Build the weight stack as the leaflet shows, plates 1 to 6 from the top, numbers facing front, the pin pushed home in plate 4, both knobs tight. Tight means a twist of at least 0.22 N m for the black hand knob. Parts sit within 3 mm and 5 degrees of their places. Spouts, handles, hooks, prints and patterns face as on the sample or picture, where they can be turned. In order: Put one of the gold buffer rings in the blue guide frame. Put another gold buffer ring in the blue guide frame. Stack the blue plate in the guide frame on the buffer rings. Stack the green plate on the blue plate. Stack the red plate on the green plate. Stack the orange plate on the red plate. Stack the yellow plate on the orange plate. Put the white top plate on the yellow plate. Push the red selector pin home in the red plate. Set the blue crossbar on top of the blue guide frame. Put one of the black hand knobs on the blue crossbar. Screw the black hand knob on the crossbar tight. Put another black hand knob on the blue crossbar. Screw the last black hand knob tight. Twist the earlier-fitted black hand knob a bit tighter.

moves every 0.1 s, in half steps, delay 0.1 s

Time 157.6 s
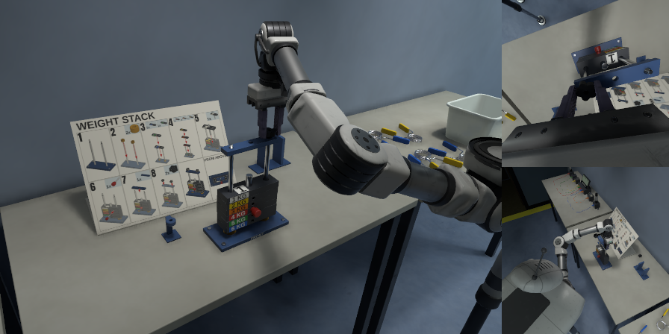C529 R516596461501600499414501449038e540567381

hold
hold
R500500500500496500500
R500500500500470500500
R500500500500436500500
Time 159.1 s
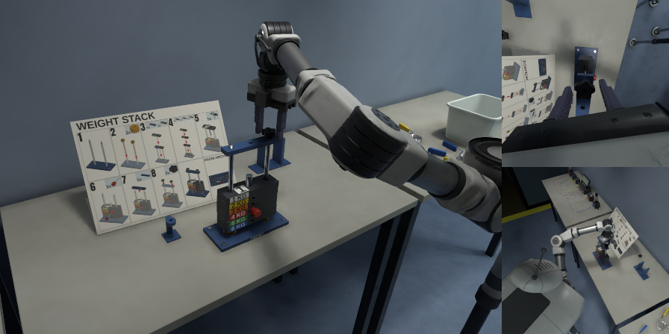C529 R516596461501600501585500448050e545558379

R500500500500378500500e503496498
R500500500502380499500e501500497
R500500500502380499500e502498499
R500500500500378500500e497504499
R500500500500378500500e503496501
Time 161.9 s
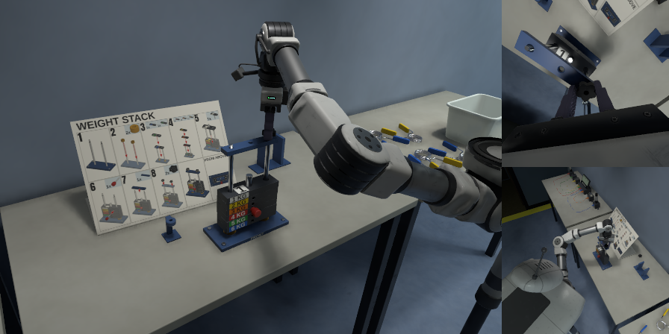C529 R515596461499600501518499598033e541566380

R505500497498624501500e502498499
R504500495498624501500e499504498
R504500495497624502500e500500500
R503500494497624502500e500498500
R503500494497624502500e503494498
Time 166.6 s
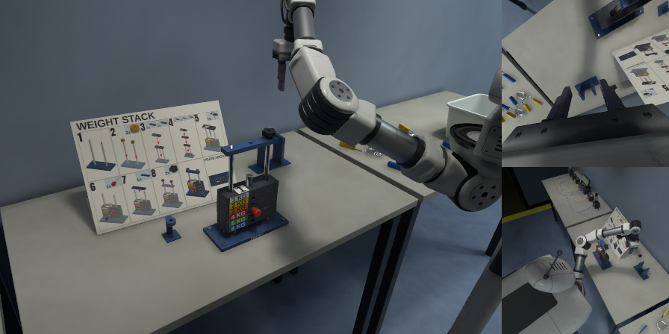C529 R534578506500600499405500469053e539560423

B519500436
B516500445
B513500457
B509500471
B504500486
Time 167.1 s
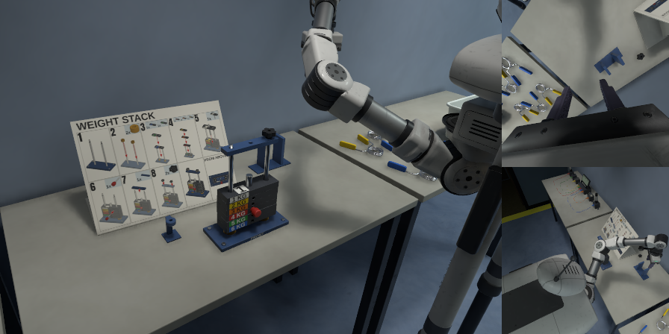C529 R556578537500600499401500489053e545560456

hold
hold
hold
hold
hold
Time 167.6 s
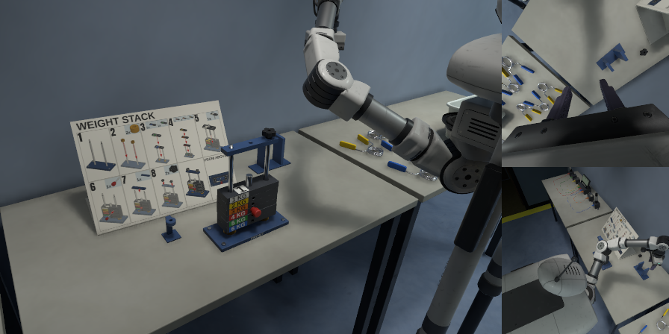C529 R558578538500600499401500490053e546560460

hold
R483514501500482500503
R465530504500464500500
R449544506500448500500
R440552510500440500500
R428560514500434500500
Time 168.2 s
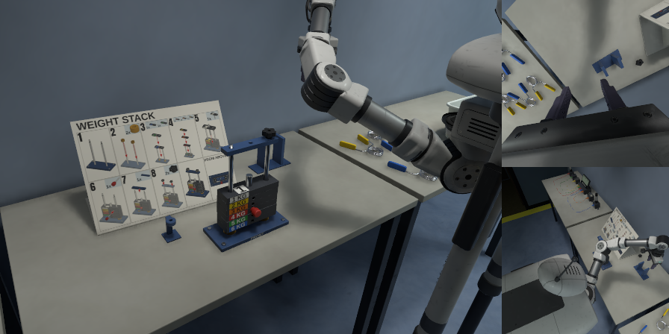C529 R552584539500600499405500468056e545562458

R422566520500432500500
R417570524502432501500
R414572524502432501500
R412574523502432501500
R411576525502432501500
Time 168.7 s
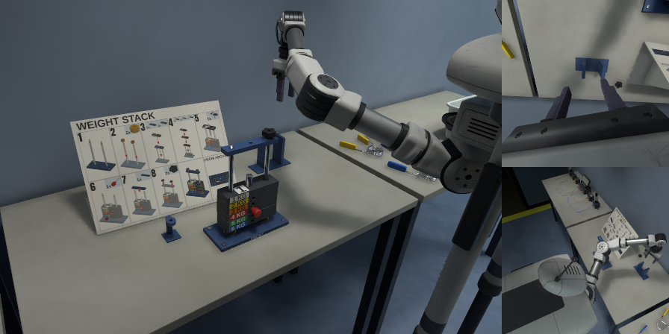C529 R531602544501600499442500419056e542569459

R412576523502432501500
R415576520502434501500
R419574513502434501500
R424572509502432501500
R428568502502432501500
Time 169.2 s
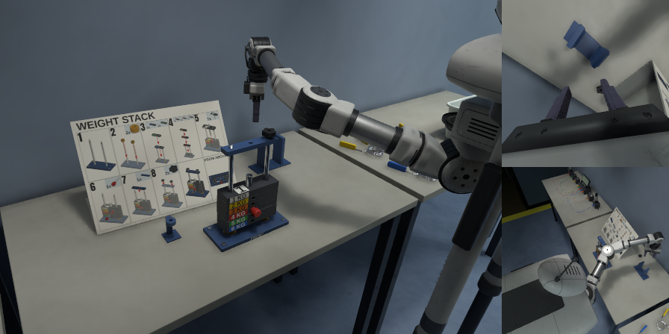C529 R509622549501600500500500400056e542578467

R432566495502432501500
R441564489500432500500
R445560482500432500500
R451556477501434503500
R457550475501436503500
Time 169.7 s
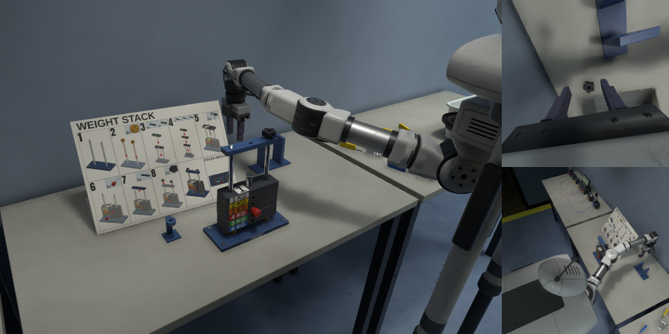C529 R492640548501600500559499420056e543587474

R465544473500444500500
R473534479500456500500
R485518486500476500500
hold
R500500500
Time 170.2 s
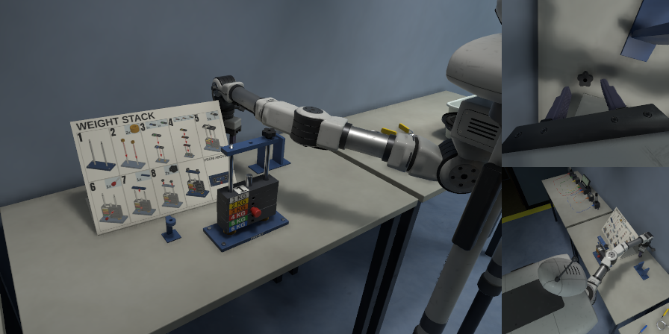C529 R484650542500600500588500453056e542592473

hold
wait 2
R502498501
R503498499
hold
hold
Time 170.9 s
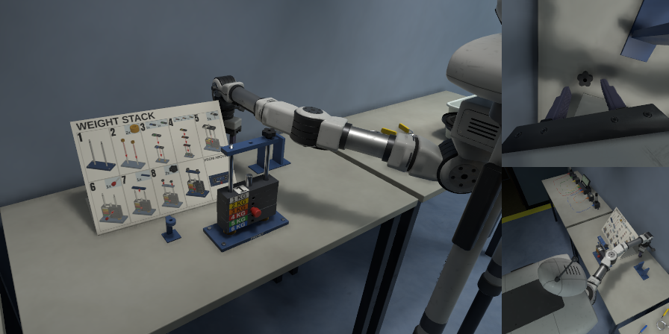C529 R484650542500600500588500453056e542592473

hold
R497516501500498500500
R497532501
R499544502
R500546500
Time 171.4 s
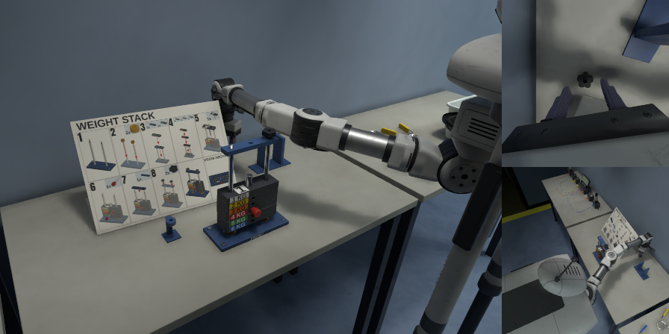C529 R484653542500600500589500454056e542594473

R500538500
R500528500502498501460
R500514500502500501460
R500504500500500500460
hold
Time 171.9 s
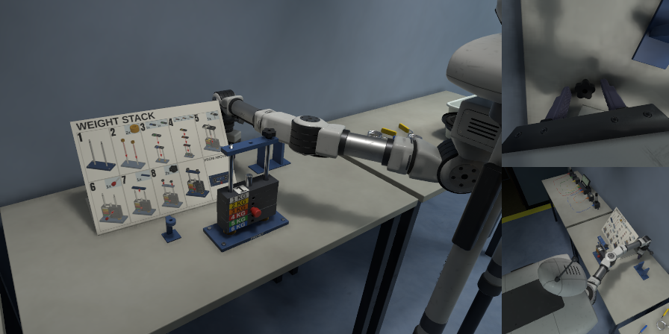C529 R484661542500600500589500454056e541598472

R500500500500500500460
hold
R500496500
R502478501500496500500
R504452500500492500500
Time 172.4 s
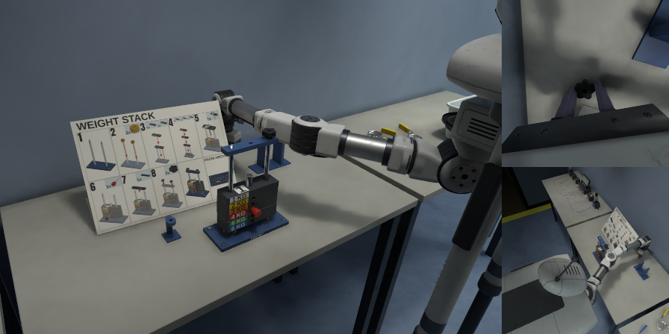C529 R484661542500600500589500454033e541597472

R512424500497480501500
R521406501494466501500
R529394499494450501500
R534388491493438500500
R535388477494432499500
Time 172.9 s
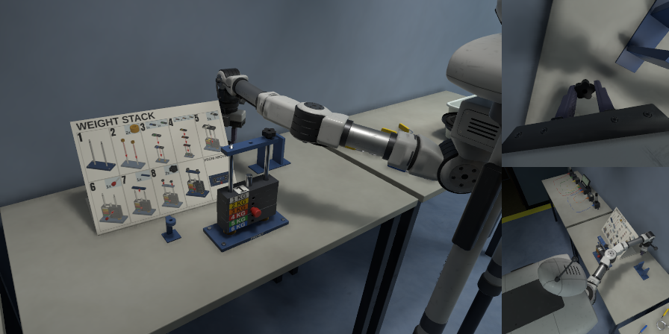C529 R488641542499600497597501477033e542587471

R536392466497430498500
R533402450498430499500
R529408438499430497500
R526418424501428498500
R522426415503428499500
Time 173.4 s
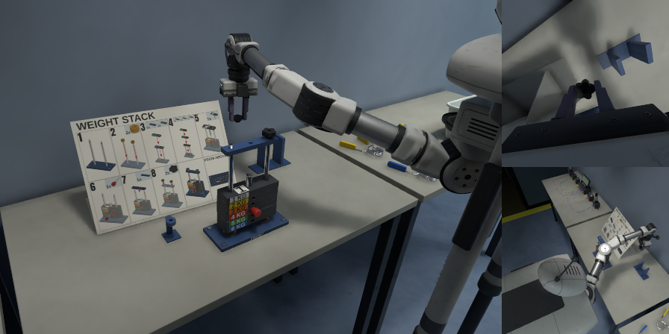C529 R496613531502600494592500539033e541572460

R519434401503428499500
R515442394503430502500
R510452386503430502500
R509458380503430502500
R505468376502428501500e528484388
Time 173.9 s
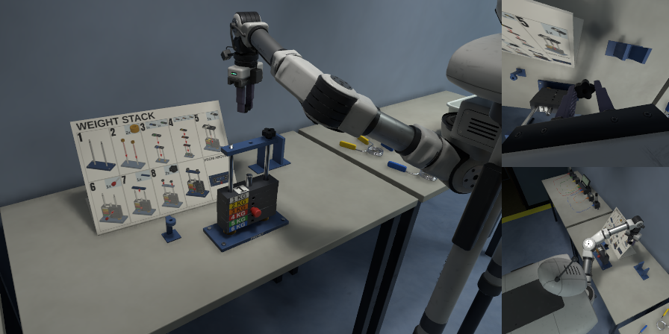C529 R501596506502600499550500587033e543561431

R503476374501428503500e522510393
R498482374501430503500e520524399
R496488375501430503500e529520405
R494494378500430500500e536510416
R494498385500432500500e534512427
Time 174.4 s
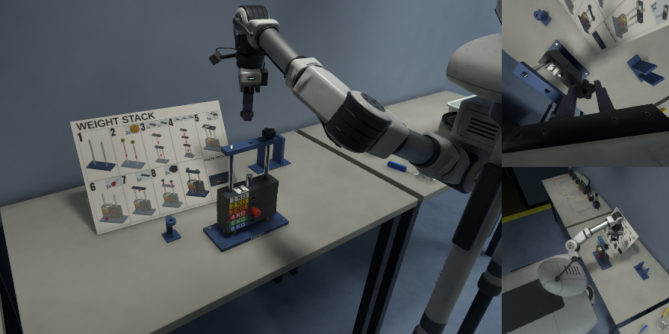C529 R502590473499600500487499599033e550561403

R494500404500442500500e530510441
R494502426499454497500
R497502460499472497500
R499500487
hold
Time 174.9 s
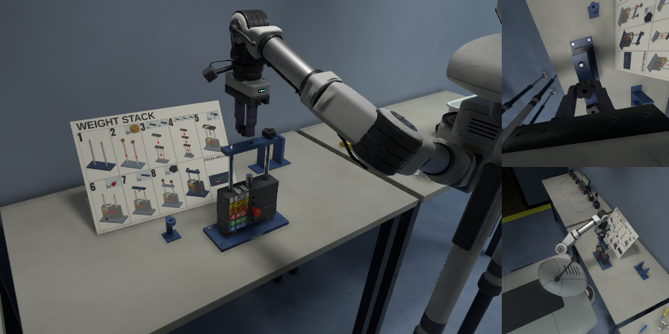C529 R500589450500600500443500582033e558563389

R500500500
R498502499
R488504493
R475508487500502500500
R468510483
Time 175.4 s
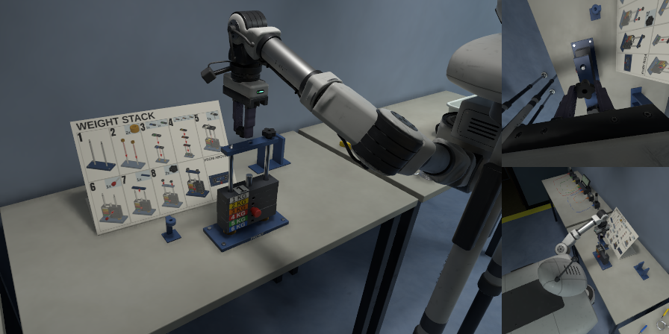C529 R499590449500600500443500582033e558563389

R470510484499502502500
R479510489
R487510494
R493512496
R498514499
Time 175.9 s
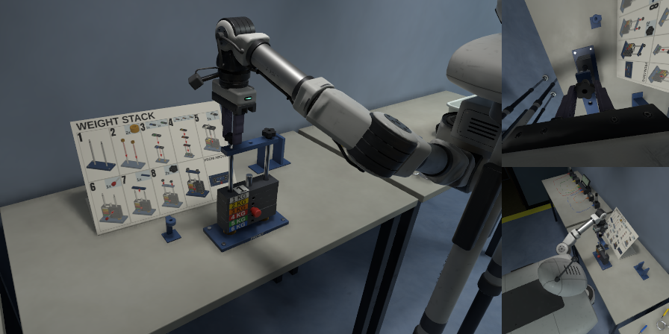C529 R493593446499600499444500583033e556565390

R500512500
R500510500500502500500
R500508500500516500500
R500508500500534500500
R503508499500570500500e500506496
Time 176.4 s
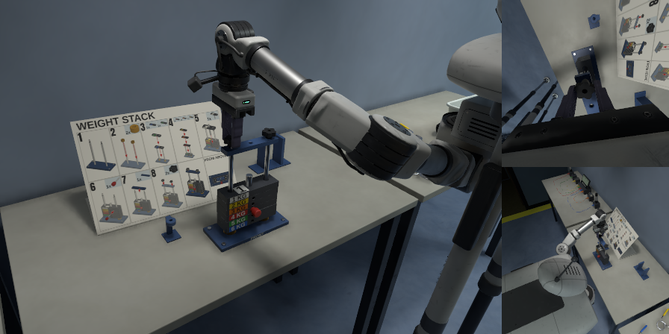C529 R493594446499600499450500587033e556566390

R503508499498602499500e503502495
R503508499498618499500e500508496
R503508499498620499500e504504493
R503508499497622501500e503500495
R503508499497622501500e499510494
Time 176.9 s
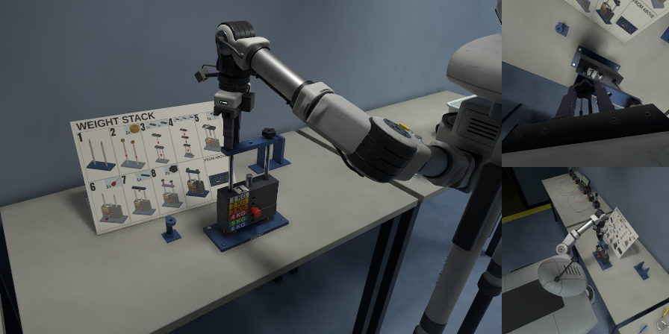C529 R493594446499600501541500591033e556567389

R504508498497622501500e502502497
R504508498497622501500e506498494
R502508497497622501500e499506497
R502508497497622501500e501498498
R502508497496622500500e501502498
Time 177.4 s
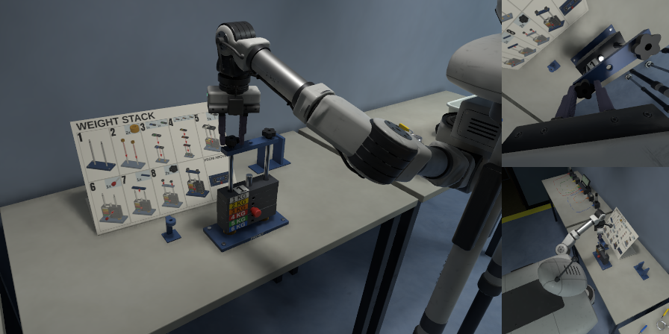C529 R493595446499600502600501505033e556567389

R502508497496622500500e498506499
R502508497497622501500e501498498
R502508497497622501500e498502499
R502508497497622501500e498504499
R501508498497622501500e500498500
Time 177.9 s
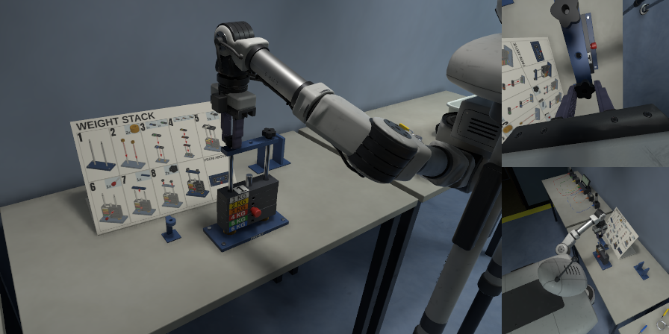C529 R493595446500600501550501413033e556567389

R501508498497620501500e498504499
R501508498497616501500
R501508498496588500500
R501508498497554498500
R502508497498526499500
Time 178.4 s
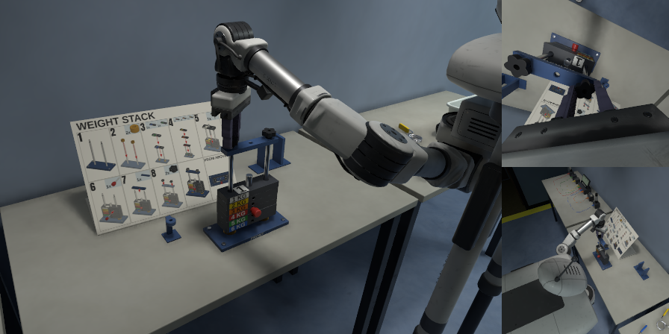C529 R493595446500600501460501408033e555569389

hold
hold
R502508497498500499517
hold
hold
hold
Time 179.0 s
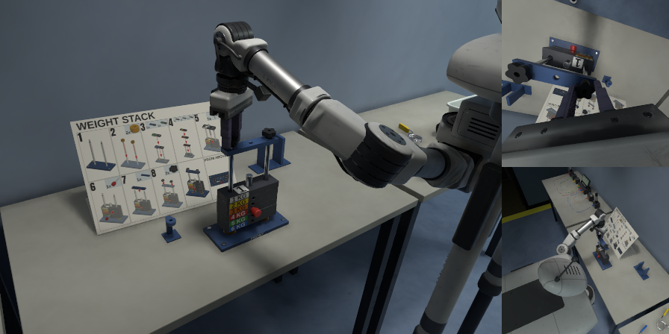C529 R493595446500600501454501411038e555569389

R500502500
hold
R500498500500498500500
R500496500500482500500
R500494500500460500500
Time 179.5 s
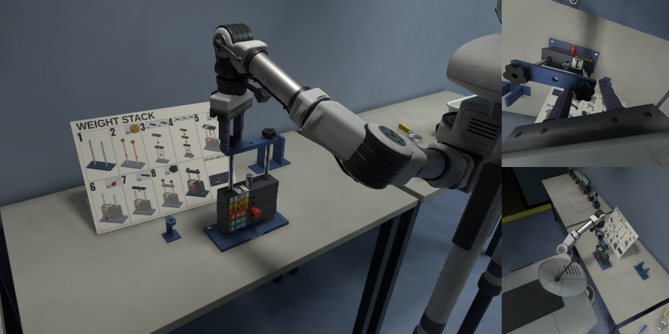C529 R493596446501600500455501410050e555570389

R502496501500426500500
R502498501500396500500
R502500501500382500500
R500500500503378499500e515472498
R501500498503378499500e511482497
